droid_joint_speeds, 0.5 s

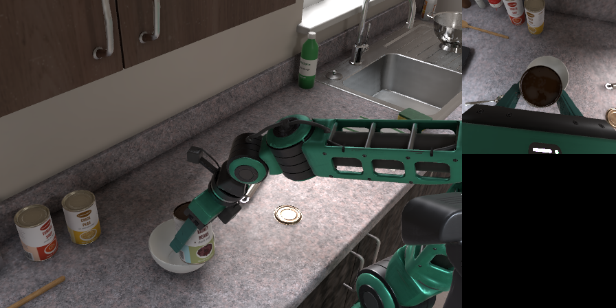R joints 20 -23 41 130 -13 37 29, 627 164 128, 46 12 -88, 11 -99 -8, 74. Camera 80 663 853, 54 -62 -57, -74 -67 2

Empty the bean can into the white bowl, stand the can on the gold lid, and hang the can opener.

[-0.05, 0.46, -0.13, -0.35, -0.42, 0.54, 0.75, 0.52]
